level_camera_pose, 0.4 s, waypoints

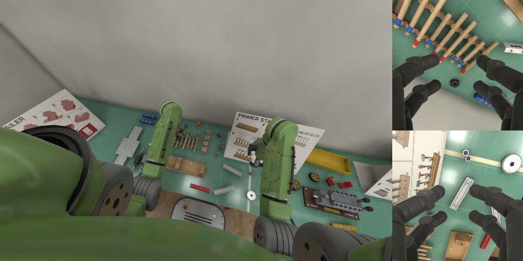R 278 649 240, 0 100 1, 0 1 -100, 28, tips 18 -22 147, 18 22 147, -18 22 147, -18 -22 147. L -129 694 418, -10 97 22, -92 -1 -38, 43, tips 18 29 146, 18 -29 146, -18 -29 147, -18 29 146. Base. Camera 839, 0 85 52, 100 0 0
R569662310500600501500501400028t500500500i500500500m500500500r500500500 L468673355490597522408499462043t500500500i500500500m500500500r500500500 B500500500

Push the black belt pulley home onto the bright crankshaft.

R569662310500600500500500400027m500499500r500501500 L458684373498587549400499497043
